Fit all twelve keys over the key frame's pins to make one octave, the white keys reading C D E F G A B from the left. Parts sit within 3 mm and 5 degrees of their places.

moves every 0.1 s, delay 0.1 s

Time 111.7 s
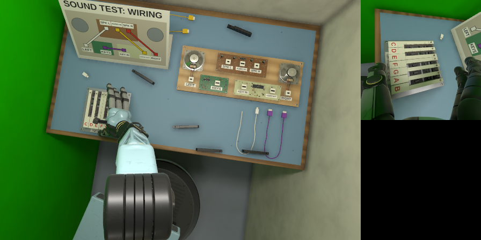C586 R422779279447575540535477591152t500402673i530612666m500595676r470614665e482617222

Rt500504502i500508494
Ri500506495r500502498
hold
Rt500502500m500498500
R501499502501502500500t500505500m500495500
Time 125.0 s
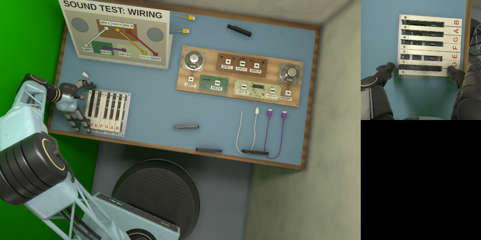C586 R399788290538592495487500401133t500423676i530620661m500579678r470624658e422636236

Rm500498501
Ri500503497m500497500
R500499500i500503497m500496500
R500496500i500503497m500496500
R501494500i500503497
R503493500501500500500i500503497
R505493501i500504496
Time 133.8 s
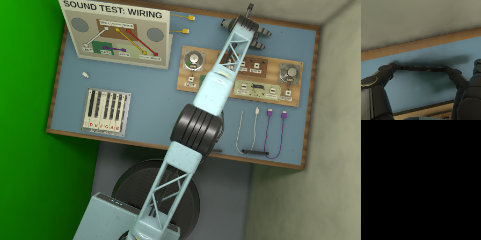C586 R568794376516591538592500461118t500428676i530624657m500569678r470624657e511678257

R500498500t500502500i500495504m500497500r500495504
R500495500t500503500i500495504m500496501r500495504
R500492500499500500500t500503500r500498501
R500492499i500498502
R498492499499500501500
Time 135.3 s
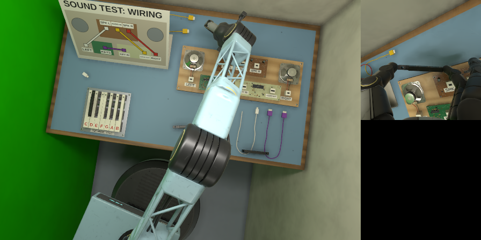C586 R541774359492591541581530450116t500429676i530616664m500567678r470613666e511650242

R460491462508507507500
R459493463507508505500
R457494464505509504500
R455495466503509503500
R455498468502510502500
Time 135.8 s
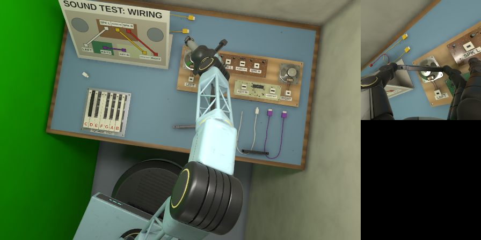C586 R518769339491584554569544443116t500429676i530616664m500567678r470613666e512630223

R453502470501511501500
R452505472499512500500
R453507475498512499500
R455508478498511499500e453488507
R457509479497511498500e457492507
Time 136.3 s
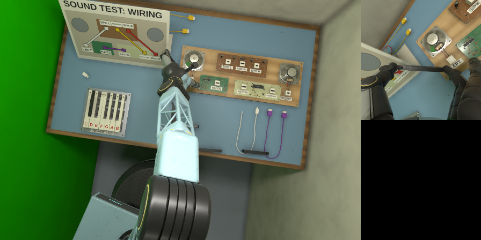C586 R493771324503583555555545430116t500429676i530616664m500567678r470613666e497620219

R456509479497512498500e461495507
R450508477497513497500e463496507
R447506477497513497500e461497507
R449505479497513497500e459499507
R448505479496513498500e461501507
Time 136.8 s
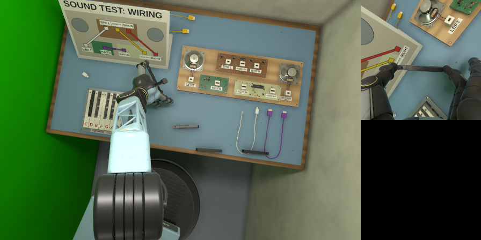C586 R468775313518585549539540417116t500429676i530616664m500567678r470613666e478617222

R448505479495513498500e466503509
R450505480493513497500e471507512
R450504482491513497500
R448502484489514498500
R447502485488514498500
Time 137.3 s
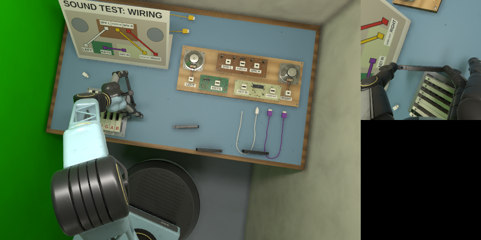C586 R442777301532589533518528406115t500429676i530616664m500567678r470613666e461619227

R448504486487514499500
R450507486487513499500
R456508488489511499500
R463509491492510499500
R473508494494508500500
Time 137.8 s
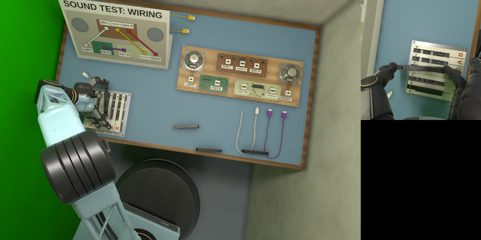C586 R416780292540592505496507400115t500429676i530616664m500567678r470613666e451630238

R481506496495505500500
R489503498497503500500
R493502499498502500500
R495502499
R495502498499501500500
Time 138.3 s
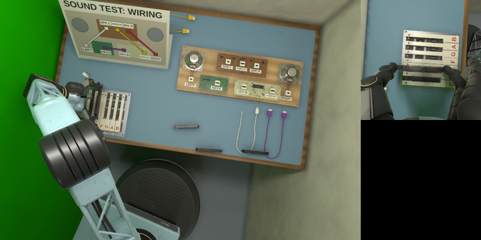C586 R408783290540591496488501401115t500429676i530616664m500567678r470613666e446637244

R495502498499502500500
R496502499
R498502500
hold
hold
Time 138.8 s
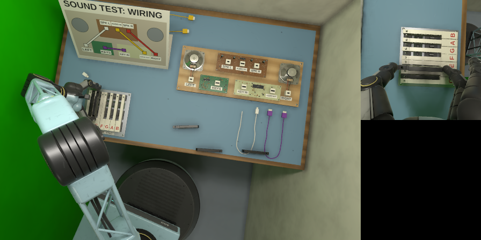C586 R406784290540591494486500401115t500429676i530616664m500567678r470613666e444639245

R500500499
R500501498
R500502498
R500503499
R500503500
R500503500
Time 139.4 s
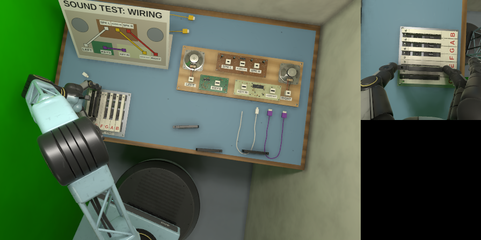C586 R406785289540591494486500401115t500429676i530616664m500567678r470613666e444639245

R500503500
R501503500
R501503500
R500503499
hold
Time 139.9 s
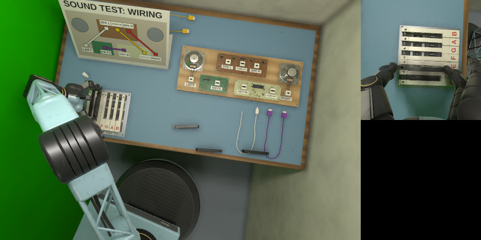C586 R406787289540591494486500401115t500429676i530616664m500567678r470613666e444640246

hold
hold
Rt500501500m500498500r500503498
Rt500501500m500501500r500501500
Rt500499500
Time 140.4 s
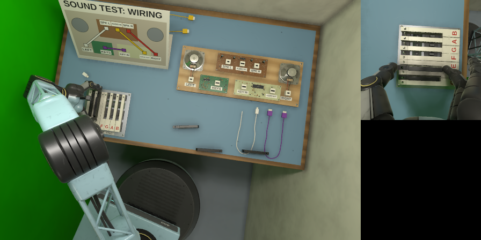C586 R406787289540591494486500401116t500428676i530616664m500567678r470614666e444640246

Rm500501500
Rt500498500m500501500r500498502
Rt500498500m500502500r500497503
Rt500496500i500502498m500505500r500503498
Rt500497500i500505496r500508494
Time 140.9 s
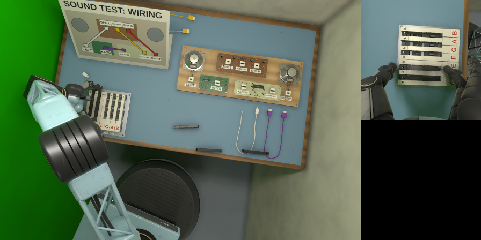C586 R406787289540591494486500401119t500427676i530616664m500569679r470613667e444640246

Ri500506495r500510492
Rr500506495
Ri500504498m500501500r500505495
Rr500504496
Ri500502499
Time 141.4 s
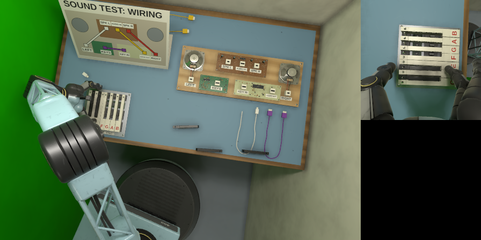C586 R406787289540591494486500401126t500424676i530623658m500573679r470621660e444640246

hold
R500496500
R501491500
R503486499
R507483498
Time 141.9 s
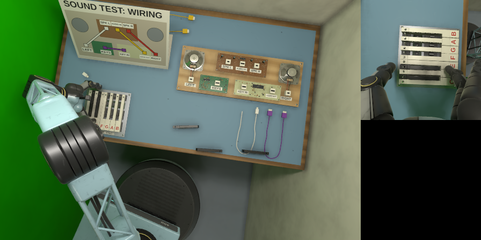C586 R406785289540591494486500401127t500423676i530625657m500573679r470624657e444639246

R509485497
R510490497500500499500
R508495498
R504498499
hold
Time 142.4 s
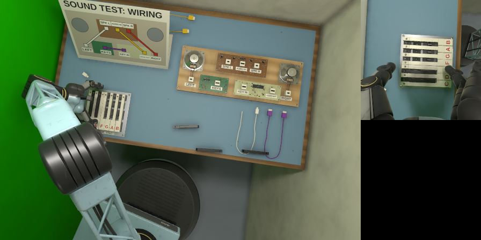C586 R410779288541591494486500401127t500423676i530625657m500573679r470624657e447634242

hold
hold
R507499498t500504500m500498500
R514498496t500508500m500495500
R518497495500500499500t500510500m500491500
R521497494t500510500m500490500
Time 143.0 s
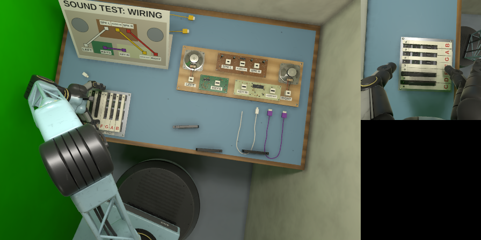C586 R413778287541591494486500401121t500427676i530625657m500571679r470624657e449633241

R529498491499501498500t500507500m500489500
R540500488499501498500t500506500m500489500
R547500486499500498500t500506500m500489500
R550500485499500497500t500507500m500489500
R552499484499500497500t500508500m500489500
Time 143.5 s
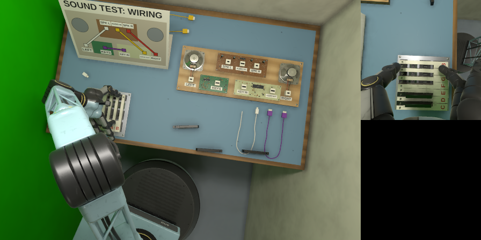C586 R431778282544590493486499401094t500437676i530625657m500555678r470624657e457627236

R553500484499500497500t500508500m500489500
R553500484499500497500t500508500m500489500
R552500484499501497500t500508500m500489500
R553499485499501497500t500509500m500488500
R553499484499500497500t500511500m500488500
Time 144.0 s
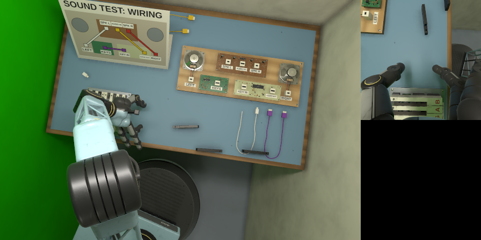C586 R460778273548587492485499401067t500448676i530625657m500538679r470624657e467621229

R553500484499500497500t500512500m500488500
R552500484499500497500t500512500m500494500
R552500485499500497500t500512500m500495500
R553500484499500497500t500512500
R552500484499500497500
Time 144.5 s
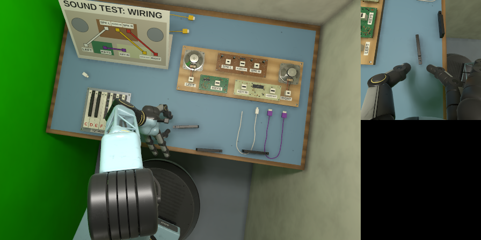C586 R489778265552585490485498401037t500464676i530625657m500524679r470624657e476617222

R552500484499501496500t500502499i500498501m500496498r500498502
R552499485t500502500i500500499m500499500r500501500
R553499485499500497500t500504500i500501499
R553500484499500497500t500502500i500500501m500498500r500498501
R552500484500500496500i500501500m500501500r500499500
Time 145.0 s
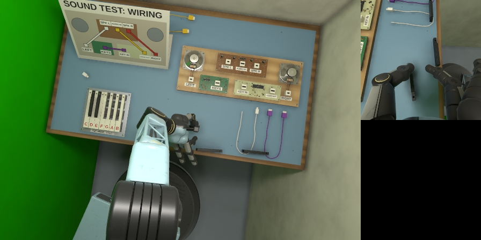C586 R518778256556582488485496401026t500472676i530624657m500521678r470625657e485615217

R552500485500500496500t500501500m500500499
R552499484499500497500t500502500m500502500r500503497
R553500485499500497500m500501500r500503497
R553500485500500497500r500503497
R552500485500500497500t500501500r500503497
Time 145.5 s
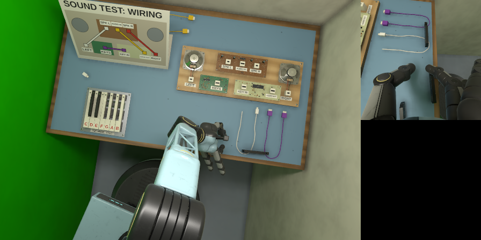C586 R547778247560579487484495401024t500475676i530625657m500522678r470618663e495616214

R552500484499500496500r500503497
R549500485
R544501487500500497500r500505496
R536503490500500497500r500506495
R527506493
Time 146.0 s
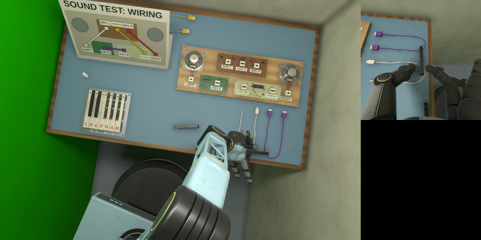C586 R574778239564576486484495401023t500476676i530625657m500522678r470616665e505619212

R516509496r500505496
R509509497500500499500r500505496
R504510499r500505496
R501510500r500503497
R500506500
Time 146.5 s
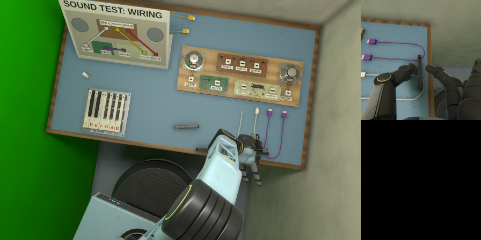C586 R582783236565575485484495401023t500476676i530625657m500522678r470622659e511623215

R500502500
hold
hold
R498505499500499500500
R496510499500498500500
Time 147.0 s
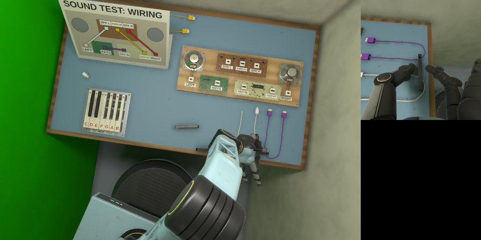C586 R582785237565574486484495401023t500476676i530625657m500522678r470624657e511624216

R498513500
R500514500
R500512500
R500509500
R500504500
